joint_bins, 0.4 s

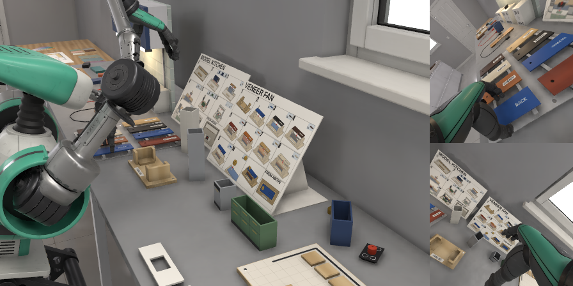R joints 149 8 -70 73 -89 113 -113, 428 49 405, 0 0 -100, 100 0 0, 96, tips 15 -12 123, 21 106 124, 4 106 125, -13 107 122, -28 104 102. L joints 18 118 -6 138 81 -95 135, 368 399 31, 0 0 -100, -2 -100 0, 60, tips 15 -9 124, 24 -84 125, 6 -85 125, -10 -40 66, -21 -39 60. Torso joints 149. Base. Camera 16 -1181 685, 40 83 -38, 90 -44 -1

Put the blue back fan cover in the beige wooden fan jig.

128 128 128 128 128 128 128 255 128 128 128 128 128 128 128 128 128 128 128 128 128 128 128 126 127 126 130 123 130 131 160 128 128 128 128 128 128 128 128 128 128 128 128 128 128 128 128 128 128 128
